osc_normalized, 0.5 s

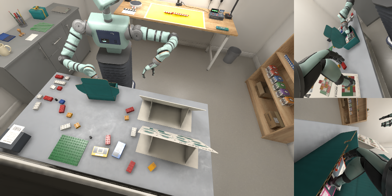R 492 -8 831, 53 0 -85, 0 100 0, 69, tips 12 -3 104, 18 81 105, 4 77 106. L 430 360 1008, 13 5 -99, -40 92 -1, 60, tips 13 -3 105, 17 -76 105, 4 -76 105. Base. Camera 1157 333 1741, -57 3 -82, -5 100 7

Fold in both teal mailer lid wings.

[0.000, 0.000, 0.000, 0.000, 0.000, 0.000, -1.00, -0.001, -0.046, -0.007, 0.002, 0.045, 0.000, 0.000, 0.073, 0.000, 0.000, 0.000, 0.000, 0.000, 0.000, 0.000, -0.48, 0.000, 0.000, 0.000, 0.000, 0.000, 0.000, 0.000, 0.000, 0.000, 0.000, 0.000, 0.000]
